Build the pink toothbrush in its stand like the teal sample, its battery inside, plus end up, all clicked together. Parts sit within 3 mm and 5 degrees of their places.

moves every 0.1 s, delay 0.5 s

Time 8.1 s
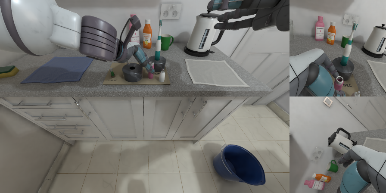C547 R558511346427517566568532566119t521486652i530630654m506630655e654574263 L508560354566575510515500401023t521472653i522412655m509445593e374481289

Lt500495500i500505500
Lt500496500i501505500
Lt500496500i501505500
Lt500496500i501505500
Lt499496500i500504500
Lt500499499i500502499
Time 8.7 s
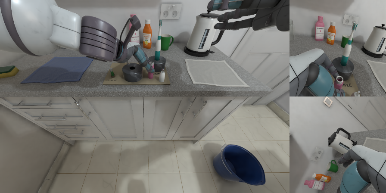C547 R558511346427517566568532566119t521486652i530630654m506630655e654574263 L508560354566575510515500401017t522468653i523416655m509446593e374481289

Lt501493498i501507498m500500498
Lt501486496i502513496m500501496
Lt501484496i502515496
Lm500500496
L500497500t502485496i502515496m500500496
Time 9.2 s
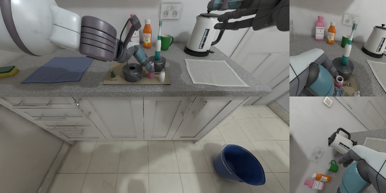C547 R558511346427517566568532566119t521486652i530630654m506630655e654574263 L508560354566575510515500401010t521464654i523421655m509446593e374481289

L500492500m500500496
L499483500t503485496m500500496
L497476500
L490468501m500500496
L482463501
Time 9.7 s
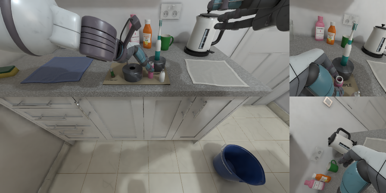C547 R558511346427517566568532566119t521486652i530630654m506630655e654574263 L508560354566575510515500401008t521462653i523422655m509446588e374481289

L472465502m500500497
L464471503m500499498
L461485504
L464496504
L474508503
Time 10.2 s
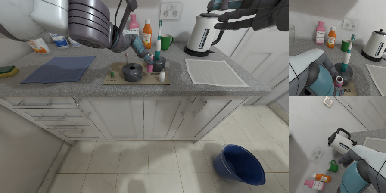C547 R558511346427517566567532566119t521486652i530630654m506630655e654574263 L506549354566574510515500401008t521463653i523423655m509446582e372475283

L485514501
L493516500
L498512500
hold
L500501500
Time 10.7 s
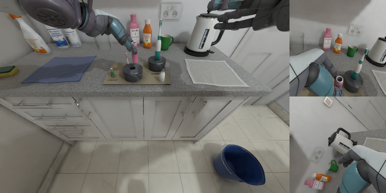C547 R558511346427517566567532566119t521486652i530630654m506630655e654574263 L489540356566574510515500401008t521463653i523423655m509445579e361474267

L500500500
hold
hold
L500501501
L501503501
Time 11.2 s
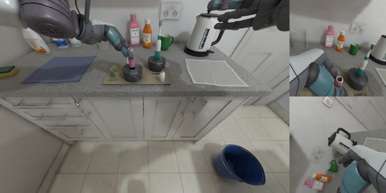C547 R558511346427517566568532566119t521486652i530630654m506630655e654574263 L486545356566574510515500401008t521463653i523423655m509445579e357478266

L501505501
L500506500
L500505500
L500504500
L500504500
L500505500
hold
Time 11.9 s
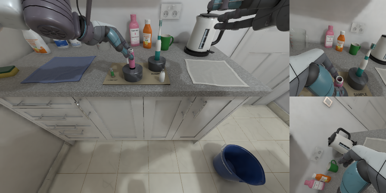C547 R558511346427517566568532566119t521486652i530630654m506630655e654574263 L486546356566574510515500401008t521463653i523423655m509445579e358479267

hold
hold
L500504500499500500500
L500508500
L500510501499500500500
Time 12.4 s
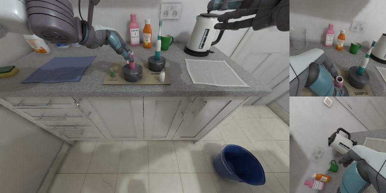C547 R558511346427517566568532566119t521486652i530630654m506630655e654574263 L486549356566574510515500401008t521463653i523423655m509445579e357480268

L500509501
L500507501
L500505500t504485496m500499499
hold
hold
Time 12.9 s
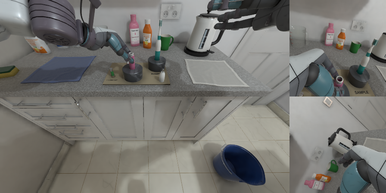C547 R558511346427517566568532566119t521486652i530630654m506630655e654574264 L486551356566575510515499401008t521463653i523423655m509445579e357481269

hold
Lt501492498i501507498
Lt499500500i500501500
Lt500501500i500499500
hold
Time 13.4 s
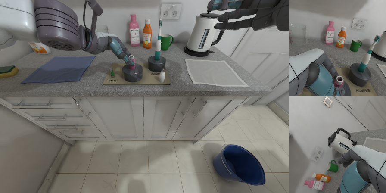C547 R558511346427517566568532566119t521486652i530630654m506630655e654574263 L486554356566575509515499401009t522463653i523423655m509444579e357483270

Lt500501500i500499500
Li500499500
Lt500505500i499495500m500500501
Lt500506500i499493500m500501506
Lt500504500i499495500m500500507
Lm500500507
Lm500499505
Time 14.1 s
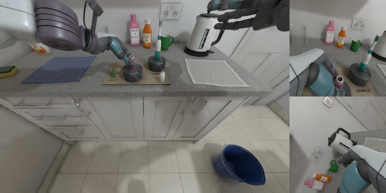C547 R558511346427517566568532566119t521486652i530630654m506630655e654574263 L486554356566575509515499401012t522465653i523421655m509444579e357483270

Lm500500503
Lm500500503
Lm500500503
hold
Lm500500502
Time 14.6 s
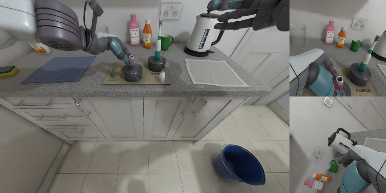C547 R558511346427517566568532566119t521486652i530630654m506630655e654574263 L486554356566575509515499401020t522470653i522414655m509444586e357483270

L498498500
L495493499m500501501
L489487498m499501501
L483481497m499501501
L472481497
L460486497500500501500m500500501
L451494498
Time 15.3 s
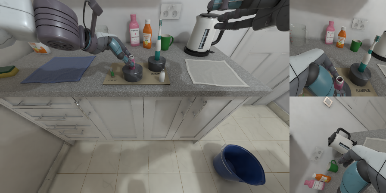C547 R558511346427517566568532566119t521486652i530630654m506630655e654574263 L485553356566575509515499401020t522470653i522414655m509445591e357482270

L446502498
L448508498500501501500
L454513498
L467517499
L483521501
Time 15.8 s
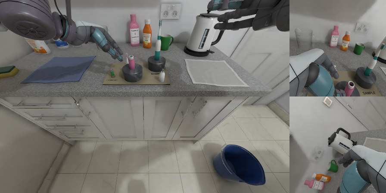C547 R558511346427517566567532566119t521486652i530630654m506630655e654574263 L472546355566575510515500401020t522470653i522414655m508446593e350483258

L495519502
L502514501500500501500
L503509500
L502504500
hold
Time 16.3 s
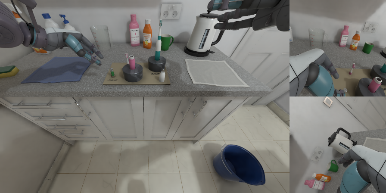C547 R558511346427517566567532566119t521486652i530630654m506630655e654574263 L450551354565575509514500401020t522470653i522414655m508446593e338500241

hold
hold
L505503501
L510507501
L515510502
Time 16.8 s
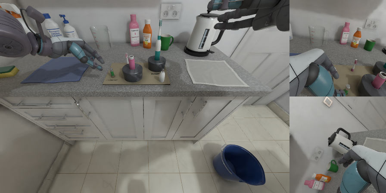C547 R558511346427517566568532566119t521486652i530630654m506630655e654574263 L450557355565576509514500401020t522470653i522414655m508446593e337501242

L517512503
L516511503
L513510502
L509506501
L505504500
L502502500
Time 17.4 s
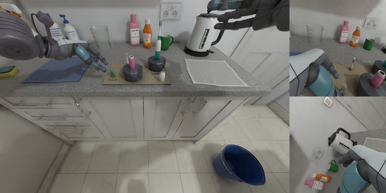C547 R558511346427517566568532566119t521486652i530630654m506630655e654574263 L454559355565576509514500401020t522470653i522414655m508446593e339499246

L501501500500499500500
hold
hold
Lt499498500i500503500
Lt500495500i501506500
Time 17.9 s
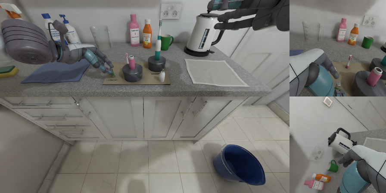C547 R558511346427517566568532566119t521486652i530630654m506630655e654574263 L459563356565576509514500401020t522470653i522414655m508446593e342497252

hold
Lt500495500i501506500
Lt500496500i501506500
Lt499496500i500506500
Lt499496500i500506500
Lt500496500i501506500
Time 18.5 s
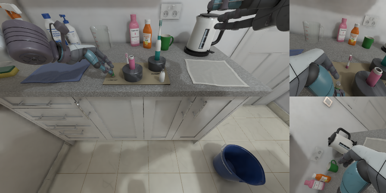C547 R558511346427517566568532566119t521486652i530630654m506630655e654574263 L460563356565576510515500401017t521468653i523417655m508446593e342497252

Lt500496500i501506500
Lt500495500i501506500
Lt500497499i500504499
Lt501493498i501507497m500500497
Lt501490496i501511495m500501496
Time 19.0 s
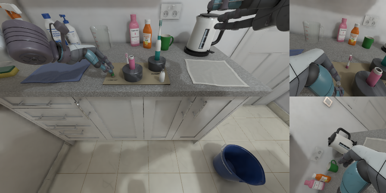C547 R558511346427517566568532566119t521486652i530630654m506630655e654574263 L460563356565576510515500401005t521462653i524426655m508445593e342497252

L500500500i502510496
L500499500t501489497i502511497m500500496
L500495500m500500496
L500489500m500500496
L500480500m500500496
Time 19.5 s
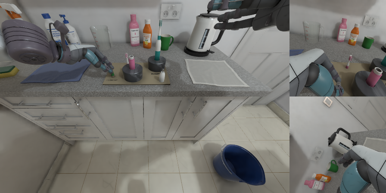C547 R558511346427517566568532566119t521486652i530630654m506630655e654574263 L460563356565576510515500401002t521460653i524430655m508445592e342497252

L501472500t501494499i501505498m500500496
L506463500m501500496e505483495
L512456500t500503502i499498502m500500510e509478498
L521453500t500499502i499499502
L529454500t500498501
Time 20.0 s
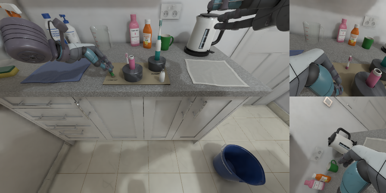C547 R558511346427517566568532566119t521486652i530630654m506630655e654574263 L460561356565576510515500401000t522453652i526437653m508446586e342496252

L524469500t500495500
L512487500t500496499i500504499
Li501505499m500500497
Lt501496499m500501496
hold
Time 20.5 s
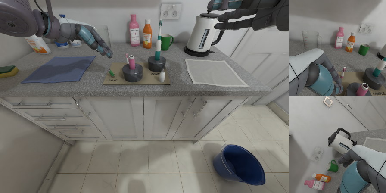C547 R558511346427517566568532566119t521486652i530630654m506630655e654574263 L464543356565576510515500401000t521454653i525435655m509447590e346486250

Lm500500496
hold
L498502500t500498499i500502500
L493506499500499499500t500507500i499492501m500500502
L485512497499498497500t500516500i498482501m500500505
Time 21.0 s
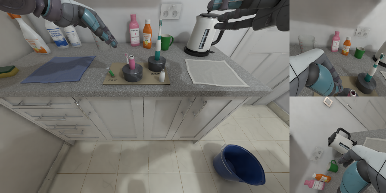C547 R558511346427517566568532566119t521486652i530630654m506630655e654574263 L470534356564576510515500401000t521452654i525436655m508446591e350479252

L477517496499496496500t500517500i497478500m500500506
L468522494499494494500
L460526493498493492500i499492498
L458529492498493491500
L460530493499493492500
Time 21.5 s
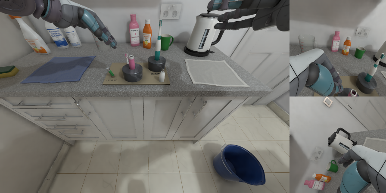C547 R558511346427517566568532566119t521486652i530630654m506630655e654574263 L469535356565576510515500401000t521453654i525435655m508446587e349480251

L472530494499493492500
L486529497499494493500
L498524501499495495500
L504517502
L505509501
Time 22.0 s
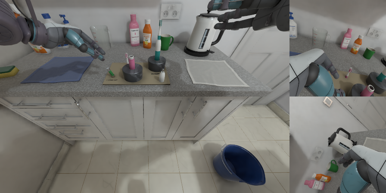C547 R558511346427517566567532566119t521486652i530630654m506630655e654574263 L453546353572568515525495403019t521470653i523414655m508446593e337501240

hold
L501500500
hold
hold
L504502502
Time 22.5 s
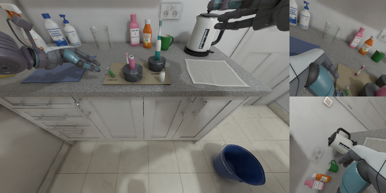C547 R558511346427517566568532566119t521486652i530630654m506630655e654574263 L446559352577560521533491406019t521470654i523414654m508446593e332517234

L509504503
L514505504
L516506505
L515505505
L512505504
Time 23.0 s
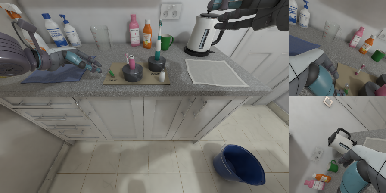C547 R558511346427517566568532566119t521486652i530630654m506630655e654574263 L447560352577561521533491406019t521470654i523414654m508446593e332516235

L508503502
L505502501
L502501501
hold
hold
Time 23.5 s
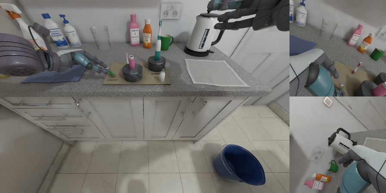C547 R558511346427517566568532566119t521486652i530630654m506630655e654574263 L453562354577561521533491406019t521470654i523414654m508446593e335509243

hold
Lt500495500i500502501
Lt500493500i500504501
Li500505500
Lt500495500i501507500
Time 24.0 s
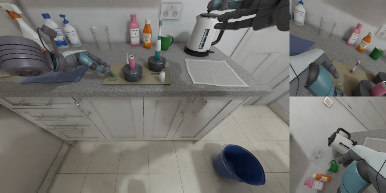C547 R558511346427517566568532566119t521486652i530630654m506630655e654574263 L456563355577561521533491406019t521470654i523414654m508446593e336507246

Lt500495500i501507500
Lt500495500i501506500
Lt500495500i501507500
Lt500495500i501506500
Lt500495500i501506500
Lt500497499i500503499
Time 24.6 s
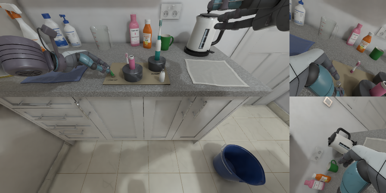C547 R558511346427517566568532566119t521486652i530630654m506630655e654574263 L456563355577561521533491406009t521462654i523420655m508446593e336508246

Lt500494498i500506498m500500498
Lt501491496i501510496m500501496
L502499500500500503500t501490497
L505497500499500509500t501489497i502511497m500500496
L508495500499500515500m500500496
